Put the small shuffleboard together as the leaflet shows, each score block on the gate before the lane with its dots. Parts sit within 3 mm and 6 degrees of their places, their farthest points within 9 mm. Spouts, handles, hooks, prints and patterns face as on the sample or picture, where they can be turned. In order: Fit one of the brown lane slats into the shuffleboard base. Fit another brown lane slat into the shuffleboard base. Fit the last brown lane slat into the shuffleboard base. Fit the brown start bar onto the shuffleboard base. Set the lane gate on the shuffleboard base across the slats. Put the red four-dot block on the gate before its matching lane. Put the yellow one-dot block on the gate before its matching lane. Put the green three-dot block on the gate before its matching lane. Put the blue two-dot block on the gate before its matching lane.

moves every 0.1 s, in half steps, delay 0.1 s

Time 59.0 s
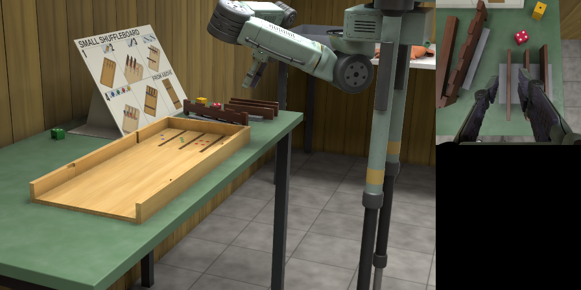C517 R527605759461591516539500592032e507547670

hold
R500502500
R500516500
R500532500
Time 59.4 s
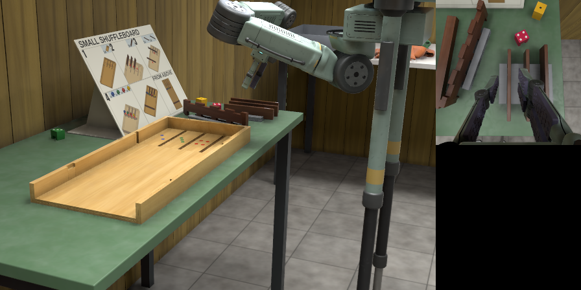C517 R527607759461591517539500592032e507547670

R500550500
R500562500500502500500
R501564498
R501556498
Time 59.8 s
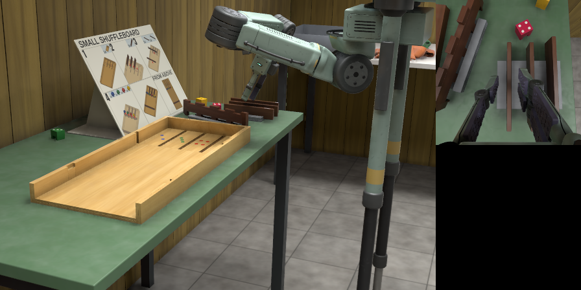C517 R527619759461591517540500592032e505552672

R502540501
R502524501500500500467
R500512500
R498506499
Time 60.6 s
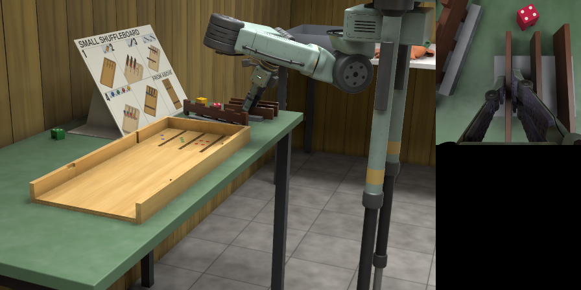C517 R527625759461591517540500592009e504555673

hold
hold
R500484500
R501466498
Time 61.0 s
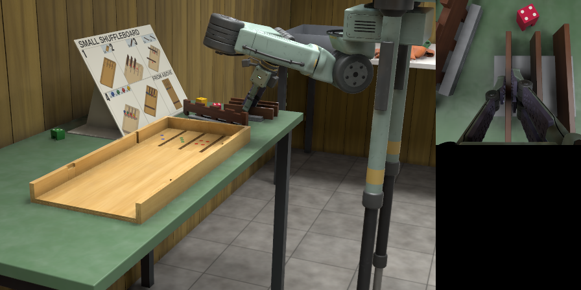C517 R527624759461591517540500592008e504554673

R498438492500496500500
R493418484500492500500
R484418462500480500500
R473434441500468500500
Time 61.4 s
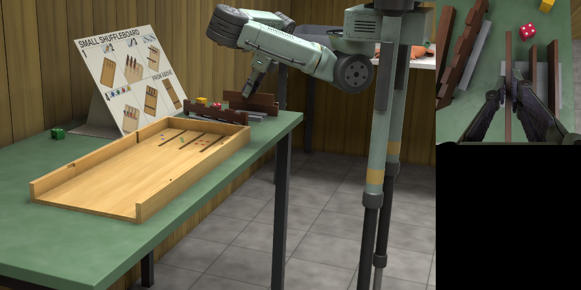C517 R526611757461591515536500593008e506549669

R466454429500462500500
R463470427500462500500
R462482429498462499500
R459488430498460499500e519498448
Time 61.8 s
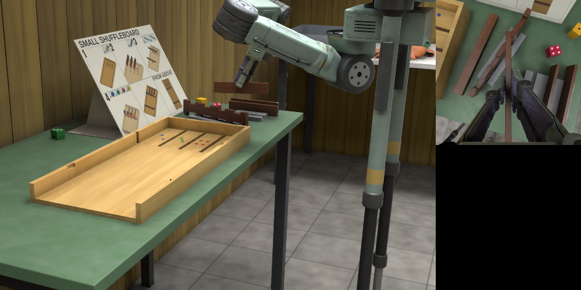C517 R517601740458591503506499600008e512544653

R458492431499460502500e518500452
R457496433499460502500
R454498434499460502500
R454500438500462500500
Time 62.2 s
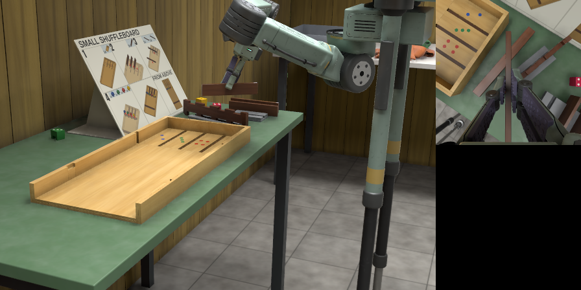C517 R509600727459591492480499598008e516544645

R453500440498462499500
R450500440498462499500
R449500442499462502500
R449498442499462502500
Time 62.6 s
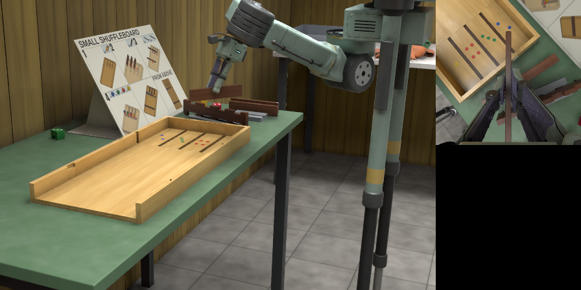C517 R498600714464591480452500588008e520544636

R447498445499462502500
R444500446500462500500
R441500447500462500500e504508490
R440500448499462502500
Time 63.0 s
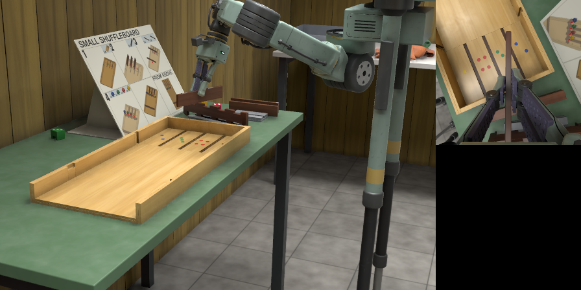C517 R486600702471591470429500571008e523543632

R438502452499462502500
R440512456499464502500
R446542462499468502500
R459572472499476502500
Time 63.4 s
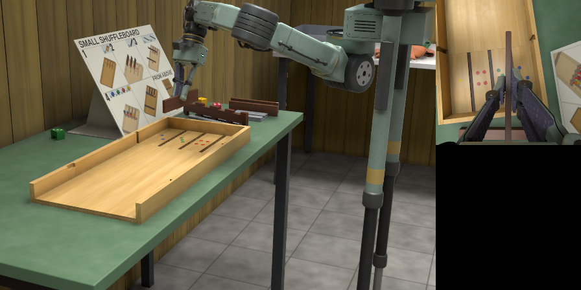C517 R472604691481591462411501546008e521546632

R475584484499486502500
R489578495502494501500
R497556501
R500532500
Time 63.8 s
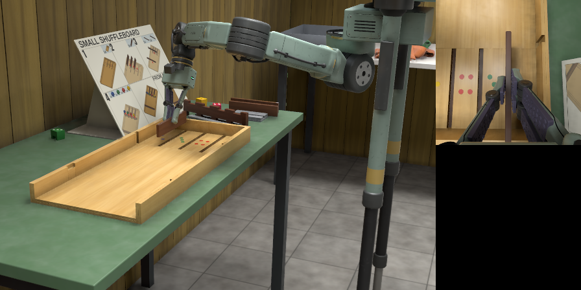C517 R468620689484591461408500539008e518554632

R502516501
hold
hold
R500498500
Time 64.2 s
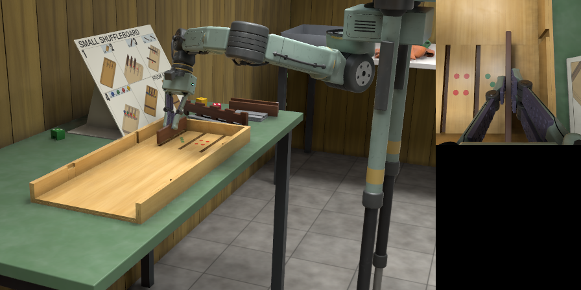C517 R468622689484591461408500539008e518555632

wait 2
R501502506
R504506509497500501500
R503506507
R501504503
